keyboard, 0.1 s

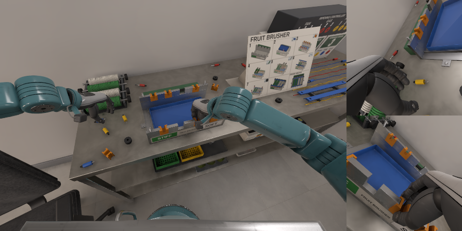R 97 432 314, -2 100 -1, -30 1 95, 16, tips 15 31 124, 20 62 125, 4 62 125. L -260 405 321, 0 100 0, -32 0 -95, 36, tips 15 -22 124, 21 -72 125, 4 -72 125. Base. Head 0 52. Camera 1358, 0 78 62, 100 0 0

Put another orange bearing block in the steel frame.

R> x16 thumb 0 -4 2 index 0 3 1 middle 0 2 2 L> x1
